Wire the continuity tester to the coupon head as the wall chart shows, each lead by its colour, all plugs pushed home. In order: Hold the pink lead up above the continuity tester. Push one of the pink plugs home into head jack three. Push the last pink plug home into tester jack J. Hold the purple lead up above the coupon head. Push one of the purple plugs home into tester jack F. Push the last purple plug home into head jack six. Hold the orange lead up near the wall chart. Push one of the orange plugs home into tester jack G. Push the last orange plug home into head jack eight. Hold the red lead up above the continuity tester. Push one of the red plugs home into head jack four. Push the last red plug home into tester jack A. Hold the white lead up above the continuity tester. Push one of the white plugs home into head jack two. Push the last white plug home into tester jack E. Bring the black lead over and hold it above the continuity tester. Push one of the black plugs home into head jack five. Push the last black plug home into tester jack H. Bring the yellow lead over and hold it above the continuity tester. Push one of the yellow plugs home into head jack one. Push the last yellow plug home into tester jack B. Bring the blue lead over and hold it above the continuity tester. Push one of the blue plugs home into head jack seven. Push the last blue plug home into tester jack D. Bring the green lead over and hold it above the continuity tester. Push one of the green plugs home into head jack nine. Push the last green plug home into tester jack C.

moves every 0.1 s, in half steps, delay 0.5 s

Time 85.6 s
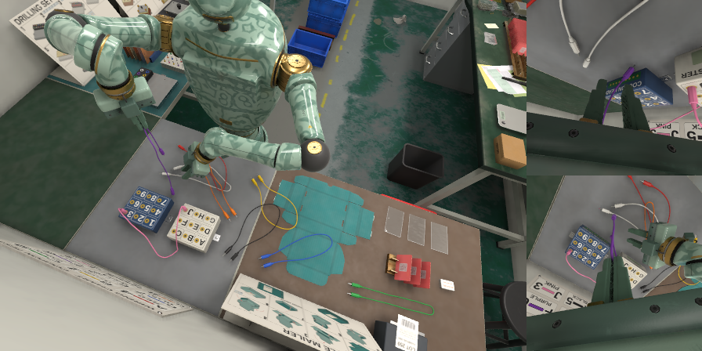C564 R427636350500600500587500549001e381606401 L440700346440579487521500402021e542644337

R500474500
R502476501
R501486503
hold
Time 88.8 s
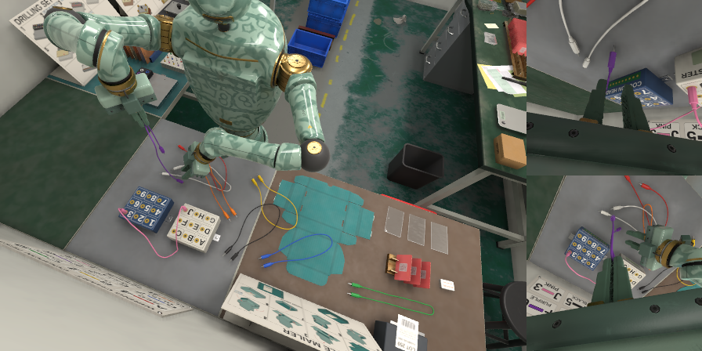C564 R428635353500600500587500549001e380605402 L440700346440579487521500402021e542644337

R503498504
hold
hold
hold
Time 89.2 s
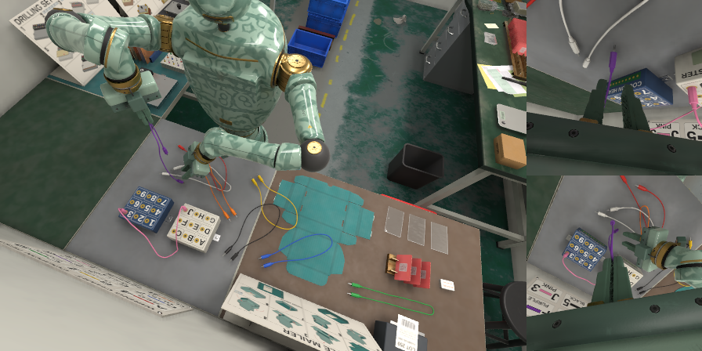C564 R431636356499600500587500549001e380606401 L440700346440579487521500402021e542644337

hold
hold
hold
hold
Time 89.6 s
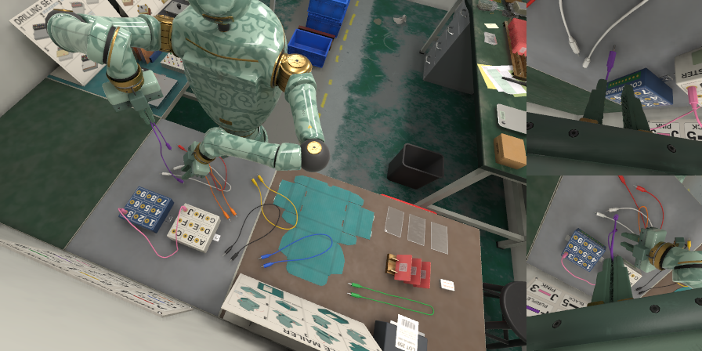C564 R431635356499600500587500549001e380606401 L440700346440579487521500402021e542644337

hold
hold
hold
hold
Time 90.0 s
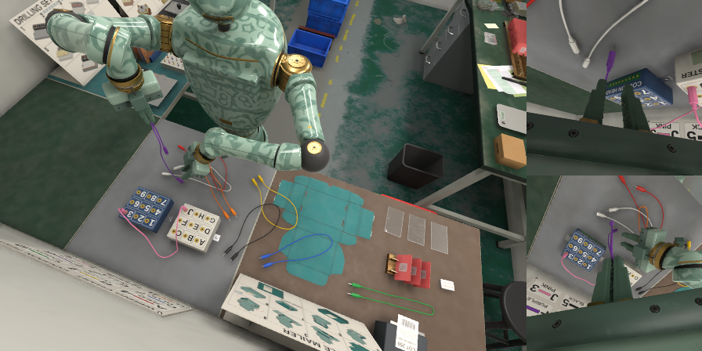C564 R431635356499600500587500549001e380606401 L440700346440579487521500402021e542644337

hold
hold
L492508503501500489513
L485520504502500477500
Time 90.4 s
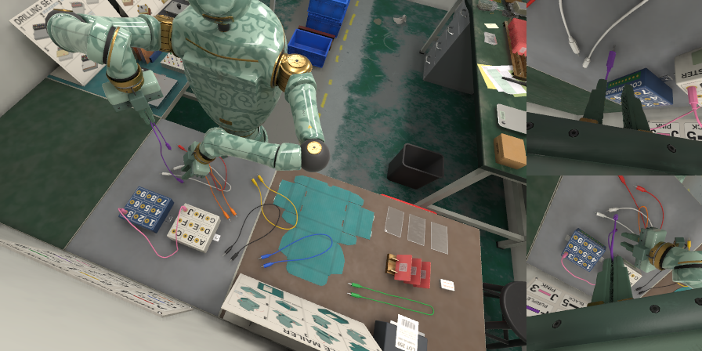C564 R431635356499600500587500549001e380606401 L440700346440579487521500402021e542644337

L475532506503500466500
L472536507503500461500
L475538506504500469500
L481536502502500481500
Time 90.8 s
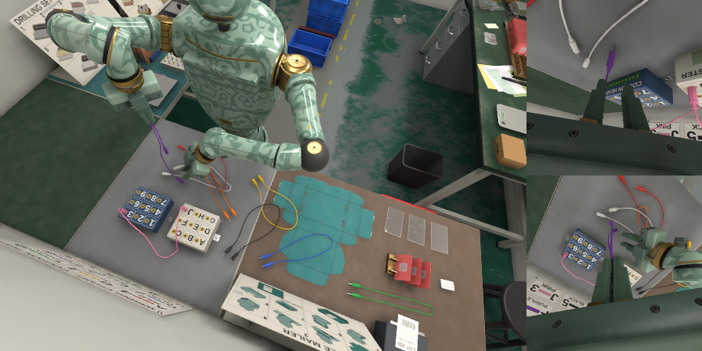C564 R431635356499600500587500549001e380606401 L439701346444582487521499402033e540643337

L487536500500500491500
L487532499499500497500
L492518498
hold
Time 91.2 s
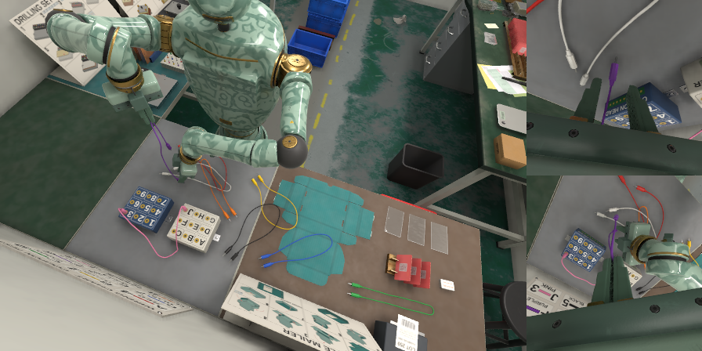C564 R431635356499600500587500549001e380606401 L433709347465593490521497402034e522639338

hold
hold
hold
hold
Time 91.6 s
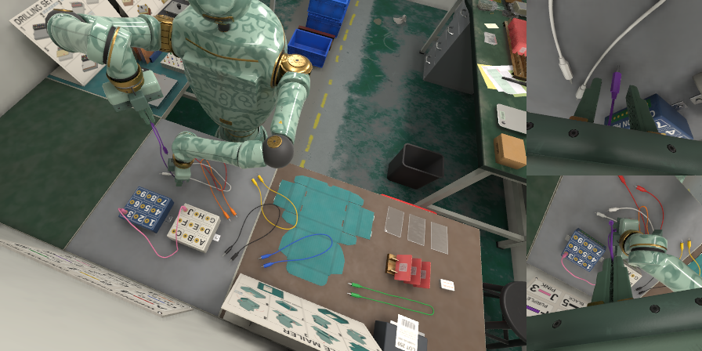C564 R431635356499600500587500549001e380606401 L431715347468594490520496402034e517642339

hold
L500500500500500500466
hold
hold
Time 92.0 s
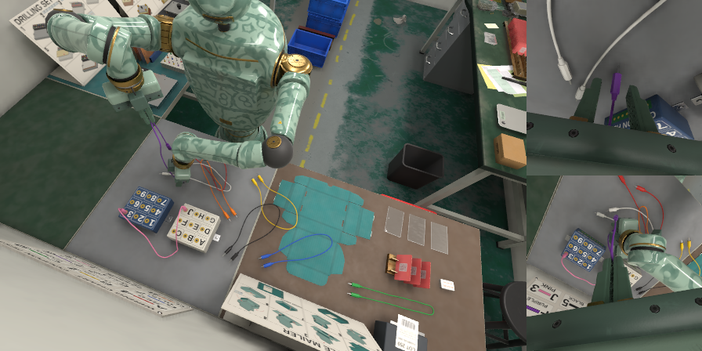C564 R431635356499600500587500549001e380606401 L431715347468594490521496402034e517642339

hold
hold
hold
hold
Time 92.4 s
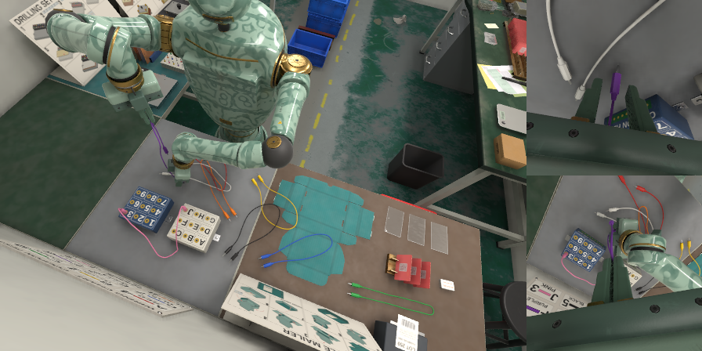C564 R431635356500600500587500549001e380606401 L431715347468594490521496402011e517642339

R501474503 L504474497500498500500
R499448502 L508448493498496504500
R495436502 L518428480496490509500
R487440500 L530418465495486515500
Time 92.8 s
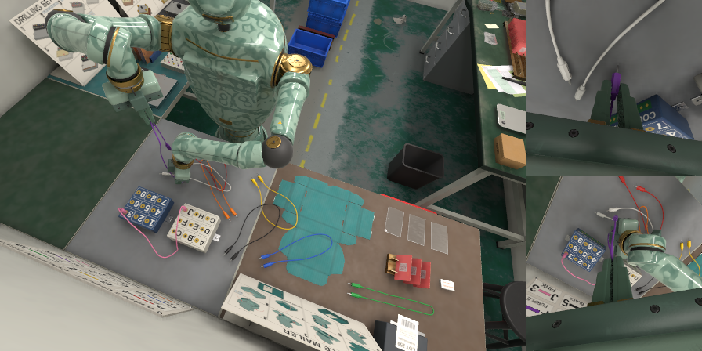C564 R431635356500600500587500549001e380606401 L431715347468594490521496402010e517642339

R476456500 L534414456494484517500
R467474500 L532416451494482517500
R456488499 L524428443493482519500
R447498500 L515444430492480521500
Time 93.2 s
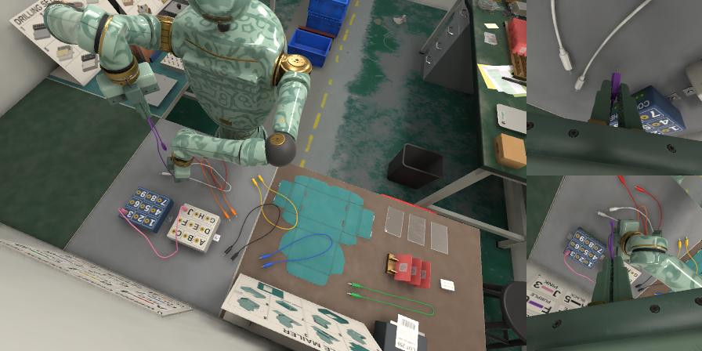C564 R430625356500600500587500549001e383599404 L434703343464592486526495404010e521637338

R438514500 L505464414492480521500
R432534499 L497482403492480521500
R428562497 L492496404492480521500
R430586498e433568511 L491510414493482519500
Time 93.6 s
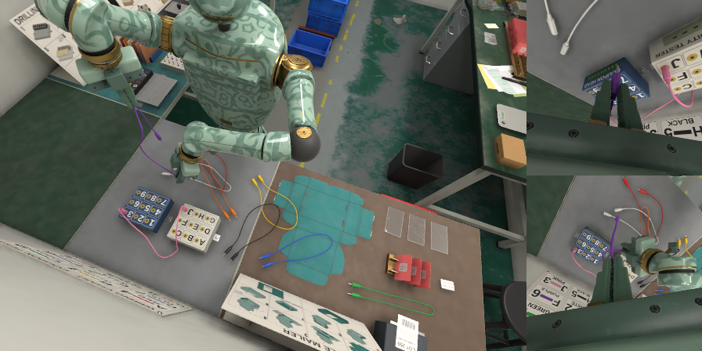C564 R424620356500600500587500550001e383595408 L440688333455586478537496407010e536630338

R436600501e437576508 L495532445494488513500
R445604501e445572514 L497552474
R455606501 L499556493499498502500
R464604501 L500548500
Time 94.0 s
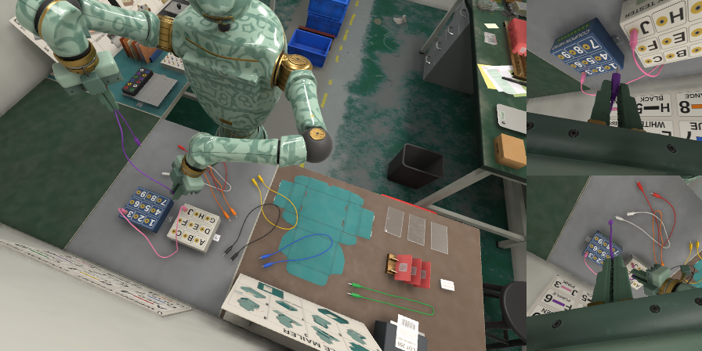C564 R409628355500600500587500549001e373600412 L440683314447577466551498414010e541634338

R475590502 L501526503
R483576503 L501508503
R490554502
R497534501
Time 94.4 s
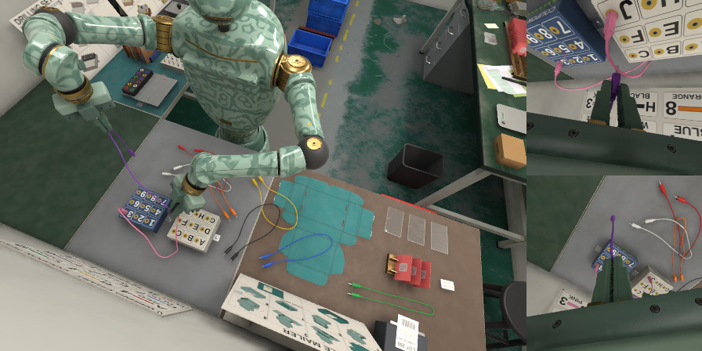C564 R397651355500600500587500549001e360616414 L439693305444573461556499417010e540642337

R499520502
R499512502
hold
R502500501
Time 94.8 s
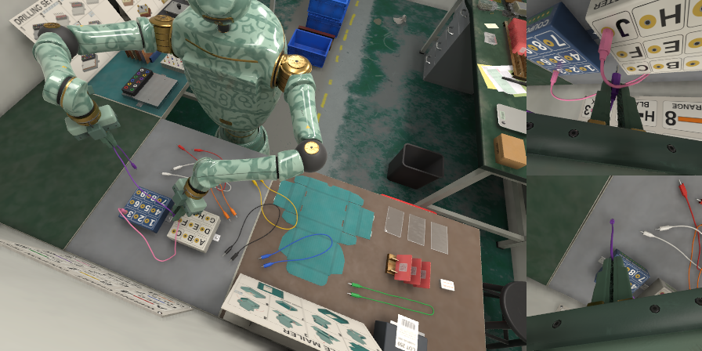C564 R392668354500600500587500549001e356627416 L439696306444573461556499417010e540644337

hold
hold
hold
hold
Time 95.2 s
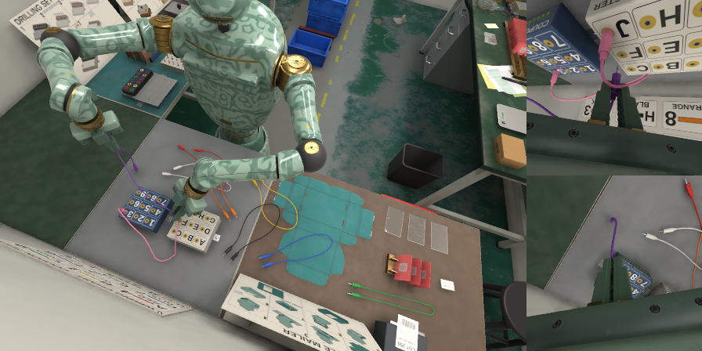C564 R392671354500600500587501549001e355628416 L439696306444573461556499417010e540644337

L504508500499500502500
L506518501
L504520500
L503514499
L502514501
L502514501
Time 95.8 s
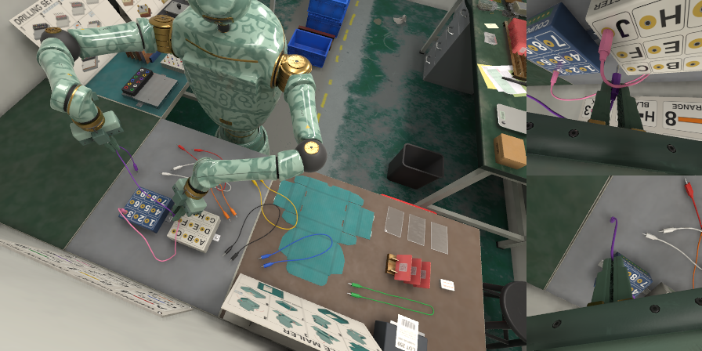C564 R392671354500600500587501549001e355628416 L439696306444573461556499417010e541644337

hold
hold
L500506500
hold
